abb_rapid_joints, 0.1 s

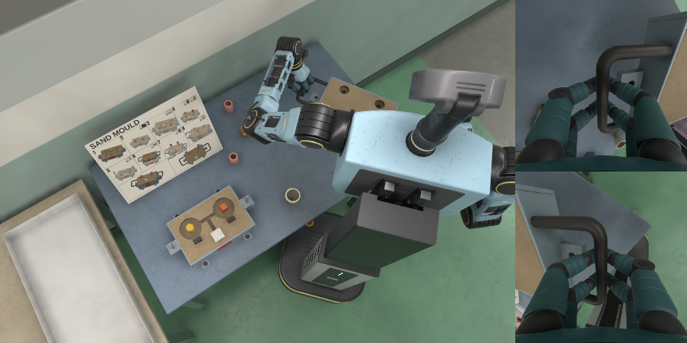R joints -9 16 -18 120 29 -94 129, 352 -108 1009, 7 34 -94, -20 -92 -34, 0, tips 19 -4 128, 19 4 129, -19 4 129, -19 -3 129. L joints 11 36 -8 89 57 -98 87, 436 307 1009, -8 -33 -94, -19 -92 34, 0, tips 19 6 129, 19 -3 129, -19 -3 129, -19 6 130. Torso joints 937. Base. Camera -398 266 2324, 34 9 -94, 25 -97 0
T_ROB_R: MoveAbsJ [-8.9,16.3,-18.3,120.5,29.0,-93.6,129.4], vmax, fine, tool0;
T_ROB_R: g_MoveTo 0.0;
T_ROB_R: Set_thumb [18.6,-4.4,128.0];
T_ROB_R: Set_index [18.6,3.5,129.2];
T_ROB_R: Set_middle [-18.6,4.4,129.5];
T_ROB_R: Set_ring [-18.6,-3.4,129.2];
T_ROB_L: MoveAbsJ [11.4,36.0,-8.3,89.1,56.9,-97.5,86.5], vmax, fine, tool0;
T_ROB_L: g_MoveTo 0.0;
T_ROB_L: Set_thumb [18.6,5.9,129.3];
T_ROB_L: Set_index [18.6,-2.6,129.1];
T_ROB_L: Set_middle [-18.6,-3.0,129.4];
T_ROB_L: Set_ring [-18.6,5.7,130.3];
Set_torso [937.5];
Set_base [0.0,0.0,0.0];

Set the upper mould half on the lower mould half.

T_ROB_R: MoveAbsJ [-9.3,16.5,-18.1,121.9,28.9,-94.4,130.0], vmax, fine, tool0;
T_ROB_R: g_MoveTo 0.5;
T_ROB_R: Set_thumb [18.6,16.6,114.0];
T_ROB_R: Set_index [18.6,-31.0,100.3];
T_ROB_R: Set_middle [-18.6,-31.7,99.4];
T_ROB_R: Set_ring [-18.6,31.8,100.5];
T_ROB_L: MoveAbsJ [11.0,36.7,-7.3,90.1,57.6,-98.1,86.6], vmax, fine, tool0;
T_ROB_L: Set_thumb [18.6,-17.4,114.0];
T_ROB_L: Set_index [18.6,31.2,100.7];
T_ROB_L: Set_middle [-18.6,31.2,99.7];
T_ROB_L: Set_ring [-18.6,-31.3,99.9];
Set_torso [938.8];
Set_base [-1.9,3.4,0.9];
